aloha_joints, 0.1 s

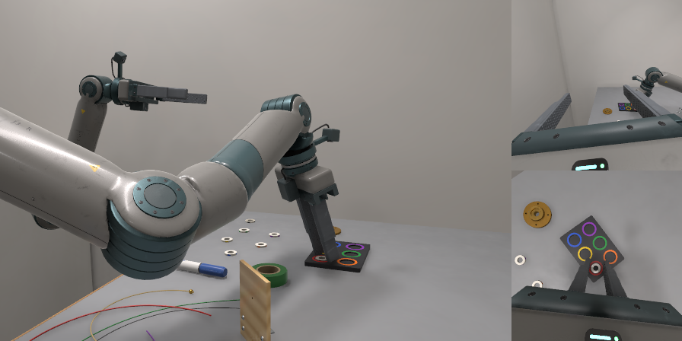R joints 57 25 -47 85 -136 96 36, 762 -203 24, 32 2 -95, 6 -100 0, 31. L joints 25 22 7 137 -127 73 5, 619 207 302, 83 -56 -7, -55 -83 10, 128. Torso joints 644. Camera 348 -933 310, 35 92 -16, 93 -36 -1
[0.443, 0.388, 0.129, 2.392, -2.217, 1.268, 0.084, 1.00, 1.001, 0.439, -0.812, 1.484, -2.374, 1.679, 0.620, 0.24, 0.644]

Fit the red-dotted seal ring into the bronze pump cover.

[0.443, 0.388, 0.129, 2.391, -2.217, 1.268, 0.084, 1.00, 0.999, 0.438, -0.814, 1.480, -2.376, 1.674, 0.620, 0.24, 0.644]
